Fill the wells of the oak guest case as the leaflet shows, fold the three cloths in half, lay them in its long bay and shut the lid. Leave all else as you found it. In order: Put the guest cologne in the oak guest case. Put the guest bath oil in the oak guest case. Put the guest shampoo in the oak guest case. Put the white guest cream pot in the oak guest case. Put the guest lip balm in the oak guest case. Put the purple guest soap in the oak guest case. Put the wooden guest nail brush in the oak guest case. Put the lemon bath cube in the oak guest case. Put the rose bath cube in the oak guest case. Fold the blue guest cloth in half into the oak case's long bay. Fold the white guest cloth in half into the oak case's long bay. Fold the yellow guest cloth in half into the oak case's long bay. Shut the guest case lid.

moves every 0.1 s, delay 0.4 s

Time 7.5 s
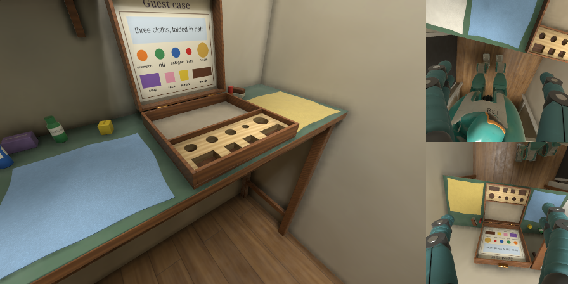C534 R543435334501600500430500428126t500425646i512574647m488574647e500412286 L463482282500600500569501572126t500575645i512426647m488426647e418438226 E454534

B502468467
B502469468
B502472472
B502478477
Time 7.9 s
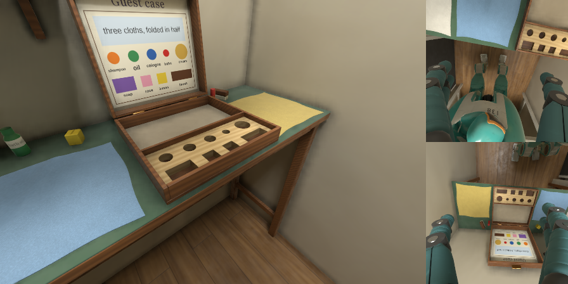C534 R543435334501600500430500428126t500425646i512574647m488574647e497412284 L463482282499600500569501572126t500575645i512426647m488426647e416438222 E454534

B501485484
B501492492
hold
hold
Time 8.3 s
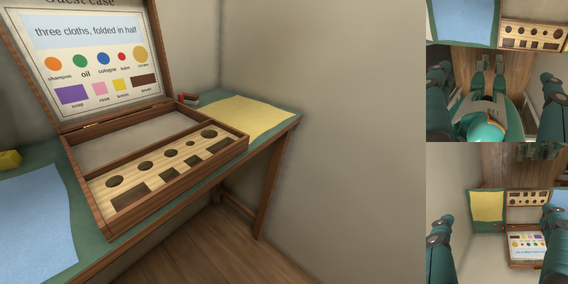C534 R543435335500600500430500428126t500425646i512574647m488574647e497412284 L463482282499600499569501572126t500575645i512426647m488426647e417438223 E454534

hold
hold
hold
R500501501 L500501501
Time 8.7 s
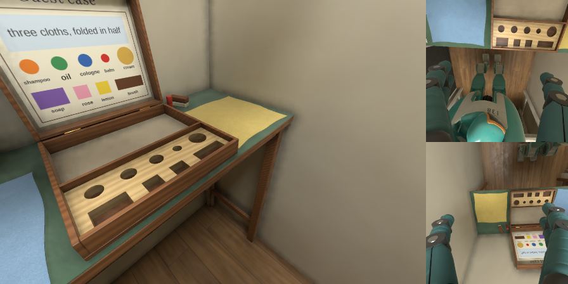C534 R543435334500600500430500428126t500425646i512574647m488574647e499412286 L463482282499600499569501572126t500575645i512426647m488426647e418438225 E454534

R497506502499500499500e496507504 L499507501499500499500e496509504
R496514503e491515509 L498516501e491520509
R496522504499500499500e487523513 L498524501499500499500e487530513
R499524502e488524512 L499524501e487532513
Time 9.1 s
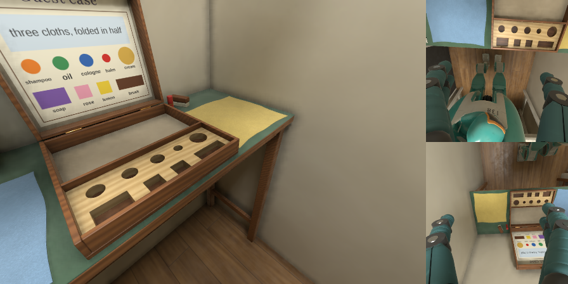C534 R543435335500600500430500428126t500425646i512574647m488574647e499412285 L463482282499600500569501572126t500575645i512426647m488426647e418438225 E454534

R501525499500500500500e490524510 L500524500500500500500e489531513
R502523498e492522508 L501522499e491530512
R501520498e495520507 L501519499e493528510
R501518499e497519506 L500517499e495525509
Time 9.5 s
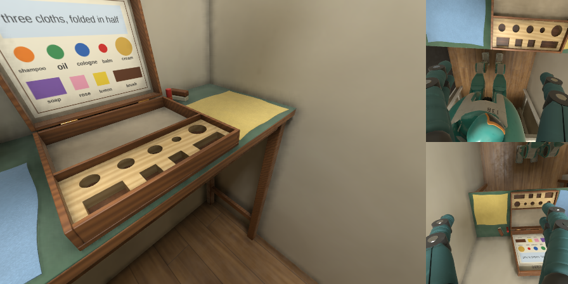C534 R541436337502600498430500428126t500425646i512574647m488574647e494412291 L462484283501600498569501572126t500575645i512426647m488426647e413441230 E454534

R502519499e497520505 L500519500500500501500e496525508
R502519499e498520504 L500519499e497526508
R501519498500500501500e498519503 L501518499e497526508
R501519498e498519503 L501518500e497524506
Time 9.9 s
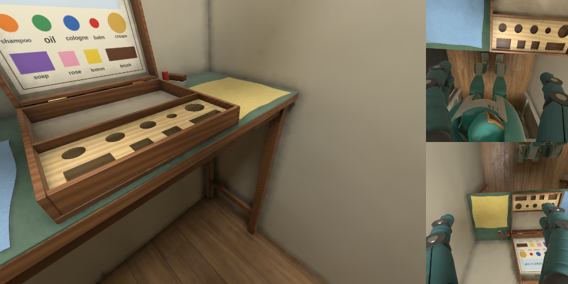C534 R541433337502600498430500428126t500425646i512574647m488574647e490409295 L462480284501600498569500572126t500575645i512426647m488426647e408441236 E454534

R501519499501500501500e498519503 L501518500501500501500e498523506
R501518499e499518503 L500517500e498522505
R501517499e499518503 L500517499e498522505
R501513499e501516502 L500514499e499520505
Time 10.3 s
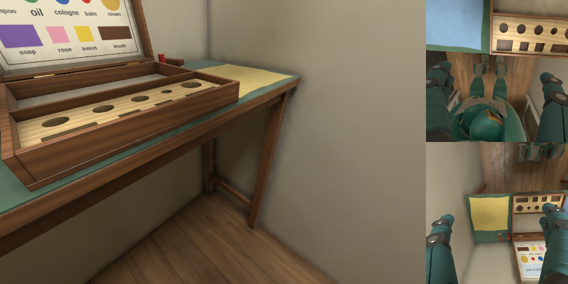C534 R540430337501600498430500428126t500425646i512574647m488574647e488406297 L461478285501600498569501572126t500575645i512426647m488426647e406440239 E454534

R501506499e502509501 Le501512504
R501502499
hold
hold
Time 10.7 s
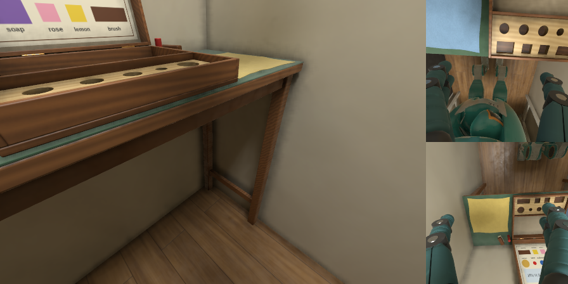C534 R540429338501600499430500428126t500425646i512574647m488574647e487405299 L460476285500600499569501572126t500575645i512426647m488426647e404440242 E454534

R500501501500500500500 L500502500
hold
E528500
hold
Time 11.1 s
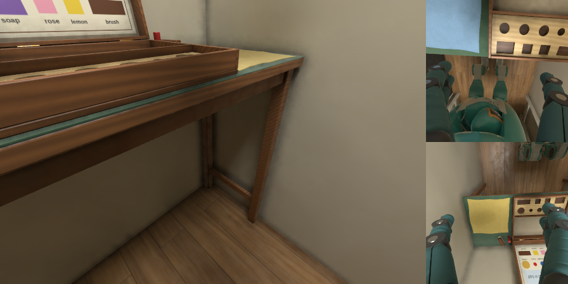C534 R540427338501600499430500428126t500425646i512574647m488574647e487404300 L460474285500600499569501572126t500575645i512426647m488426647e404441243 E454534

hold
hold
hold
hold
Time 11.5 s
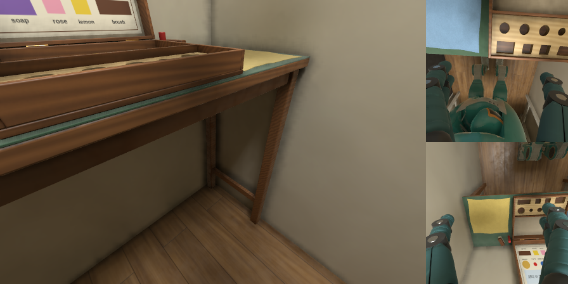C534 R545427336501600499427500432126t500425646i512574647m488574647e490404300 L463474287500600499573501569126t500575645i512426647m488426647e405441248 E457534

E509495
E532479
E565456
E595434
E614422
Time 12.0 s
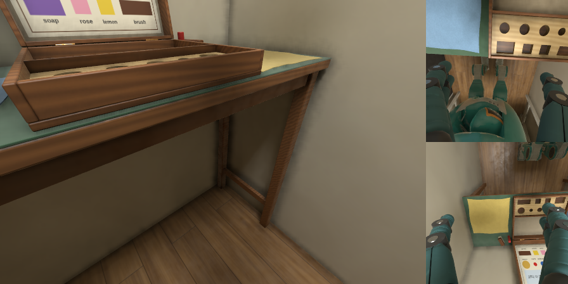C534 R551427333501600499424500435126t500425646i512574647m488574647e494404301 L466474289500600499576501565126t500575645i512426647m488426647e406441253 E460534

E615421
L500500500501500500500 E597434
E563456
hold
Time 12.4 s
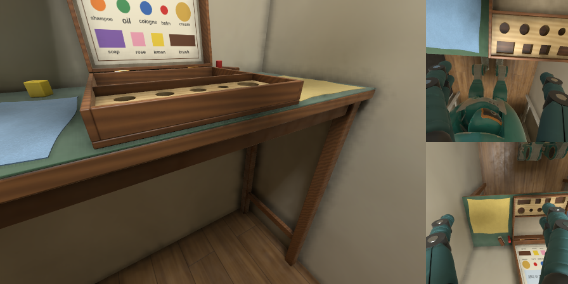C525 R573430319501600499411500454126t500425646i512574647m488574647e510408300 L480478295499600499588501547126t500575645i512426647m488426647e414444272 E472526

hold
hold
hold
hold
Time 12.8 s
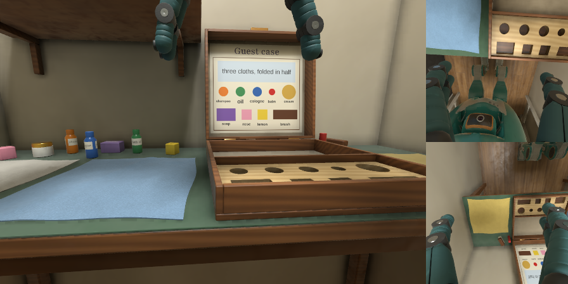C508 R605437280500600499400500496126t500425646i512574647m488574647e540415289 L511485297499600500600501505126t500575645i512426647m488426647e441451305 E497509

hold
L493502502501500500500t500497500i500503500m500503500e491496499
L485503504503500500500t500489500i500511500m500511500e479489497
R499500500 L478504506505500500500t500488500i500512500m500512500e472483494
L474506508507500500500t500489500i500511500m500511500e466480491
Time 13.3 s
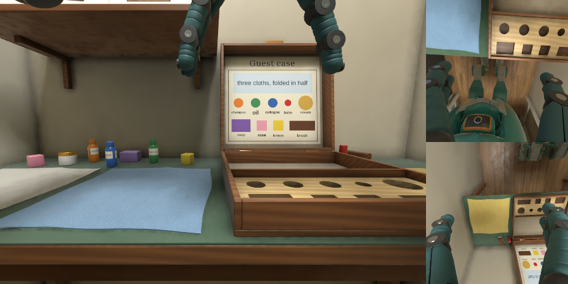C506 R607438276500600499400500500126t500425646i512574647m488574647e543416287 L514485297499600500600501500126t500575645i512426647m488426647e445452308 E500507

L470507510507500500500t500492500i500511500m500511500e463482489
L467507512508500500500t500494500i500511500m500511500e463492490
L465508514509500500500t500495500i500511500m500511500e463502491
L465509514508500500500t500495500i500511500m500511500e464505490
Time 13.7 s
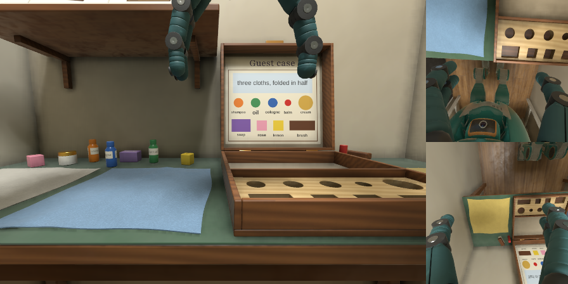C506 R607438276500600499400500500126t500425646i512574647m488574647e543416287 L508486299499600505600501500113t500566646i512436647m488436647e437448306 E500507

L466508515508500500500t500493500i500511500m500511500e466507489
L466509516509500501500t500492500i500511500m500511500e467508488
L467509517509500501500t500491500i500511500m500511500e466508486
L468509517509500500500t500491500i500505500m500505500e466507483
